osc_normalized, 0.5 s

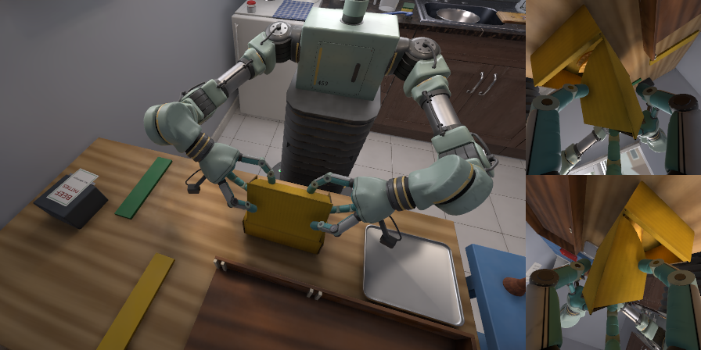R 583 -126 167, 1 75 -66, -100 -4 -6, 74, tips 0 -45 147, 40 26 146, -38 20 146. L 584 23 167, 1 -75 -66, 100 -4 7, 75, tips 0 45 146, 40 -26 147, -38 -21 147. Base. Camera 876 -21 630, -59 -18 -79, -29 96 0

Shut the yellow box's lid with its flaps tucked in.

[-0.161, 0.012, -0.119, -0.126, -0.277, 0.274, -0.02, 0.000, 0.000, 0.000, -0.003, -0.021, 0.006, -0.004, 0.016, 0.006, -0.157, -0.011, -0.121, 0.129, -0.278, -0.284, -0.03, 0.000, 0.000, 0.000, -0.003, 0.015, 0.001, -0.007, -0.007, 0.000, 0.000, 0.000, 0.000]
